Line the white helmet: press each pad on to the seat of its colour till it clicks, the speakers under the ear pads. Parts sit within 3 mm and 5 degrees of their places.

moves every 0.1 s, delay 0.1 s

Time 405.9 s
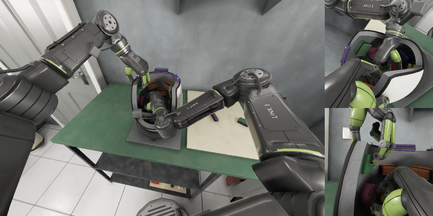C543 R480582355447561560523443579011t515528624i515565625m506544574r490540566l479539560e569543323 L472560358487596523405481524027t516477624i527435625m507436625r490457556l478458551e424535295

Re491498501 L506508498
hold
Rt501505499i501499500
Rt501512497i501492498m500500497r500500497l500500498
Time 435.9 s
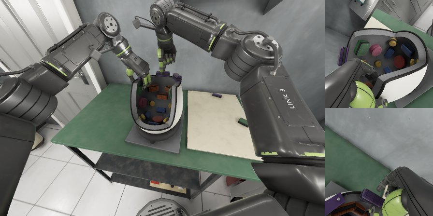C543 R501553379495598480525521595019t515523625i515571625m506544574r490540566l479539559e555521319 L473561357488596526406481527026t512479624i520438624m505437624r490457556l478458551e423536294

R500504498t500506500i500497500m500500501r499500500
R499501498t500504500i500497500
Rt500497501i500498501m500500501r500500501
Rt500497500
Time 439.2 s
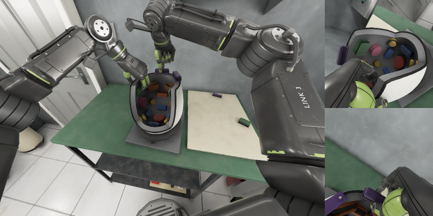C543 R499549374500600498524502597007t515531624i515562625m507545563r490543556l478542551e561517316 L472561353491593536405481524026t512479624i520438624m505437624r490457556l478458551e413538291

R498494493504500499500 L499502494503500500500
R498494493504500499500 L499502494502500499500
R498494493504500499500 L499502494502500499500
R499495493503500499500t501520493i504477491 L500503495502500500500
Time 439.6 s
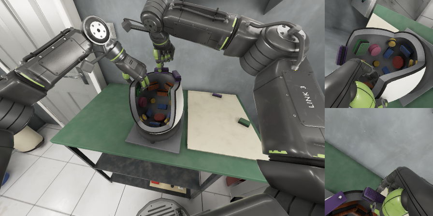C543 R498547372501600504524495597007t516531624i516562625m507545563r490543556l478542551e562516315 L472561352492591540404482522026t511479624i520438624m505438624r490457556l478458551e410539289

R499496494503500499500t501521493i504476490 L500503495
R500497496
Rt501520493i503477491
hold
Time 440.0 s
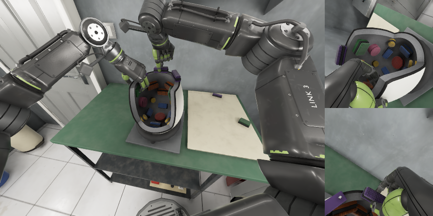C543 R498546371503600509524491597007t516531624i516562625m507545562r490543556l478542551e563515315 L472561351492591542404482521026t511479624i520438624m505438624r490457556l478458551e409540289

Rt501519494i503479492
R500499498t500514496i500483494
Rt499505499i499494499
Rt499499500i500501500
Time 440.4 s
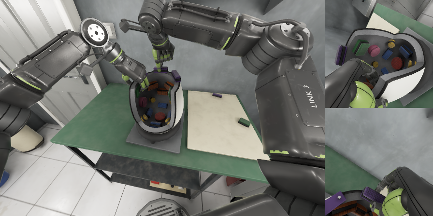C543 R498546371503600509524491597007t517531624i518562625m507545562r490543556l478542551e563515315 L472561351492591542404482521026t512479624i520438624m505438624r490457556l478458551e408540289

R501499499t500497500i501503500
R501498499t500495500i501504500 Lm500524487
R500492498t499494500i499505499m500499505r500498503l500499504
R500486495500499499500t499496500i498504499m500498507r500499503l500499503 L501499497
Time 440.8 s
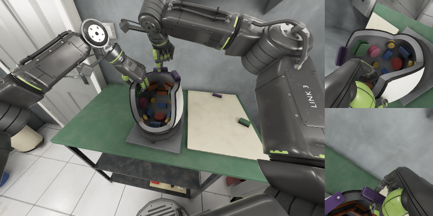C543 R498546371503600509524491597012t516528624i518566626m507545562r490543556l478542551e562515315 L472561351492591542404481521026t512479624i520438624m505438624r490457556l478458551e408540289

R507487488499493498500m500499509r500498507l501498506
R515491482497487497500t499507500i498495500m500500508r500499508l501498506
R520493477496484497500t499511500i499490500r500499506l501499505
R521493475496483497500t500510500i500490500e531500492
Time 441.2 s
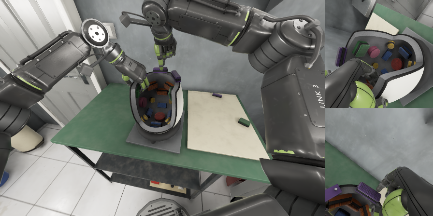C543 R501542367505600507513492599015t515525624i516569625m507543572r490541563l478539557e567513313 L472561351492591542404481521026t512479624i520437624m504438624r490457556l478458551e409540289

R521495476496484497500t501506499i501495499m499500500e530501491
R519497478496486497500t503522491i504479491m500500497r500500498l500500498
R514499483497489498500t501507498i501492498m500500499r500499500l500500499
R509500488499493498500t502521490i504479490m500500498r500500498l500500498
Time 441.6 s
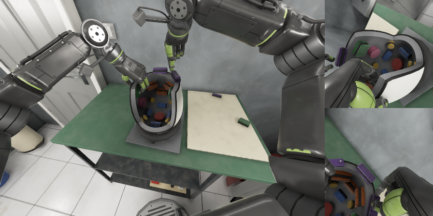C543 R510540357508600503489498599000t516539622i517556623m506543574r490541565l479539559e580514310 L472561351491591542404481521026t513479624i520437624m504438624r490457556l478458551e408540289

R504501494499497499500t501513495i502487495m500500497r500500497l501501497
Rt499493503i499507503m500500502r500500501l501500501
Rt500494502i499506502m500500502r500500502
Rt500493502i499508502m500500503r500500503
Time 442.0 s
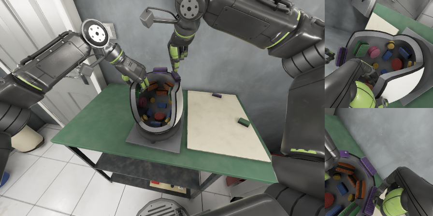C543 R513541354510600502483499598000t515542622i517553623m506543571r490540563l479540557e584515309 L472561351491591542404481521026t513479624i520437624m504437624r490457556l478458551e408540289

R500499498t500496501i499504501
R502500498l500500501
R503502499
R502504499
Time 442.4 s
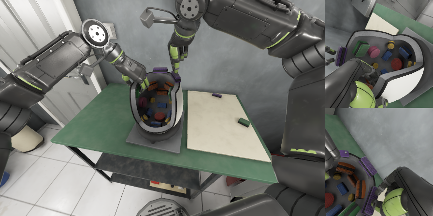C543 R513541354510600502483500599002t515535624i516560625m506543574r490540566l479539559e584516309 L472562351491591542404481521026t513479624i520437624m504437624r490457556l478458551e408540289

R500504499
R500504498 L498501498
R500507498i500499500 L497503498
R500509498 L496504498
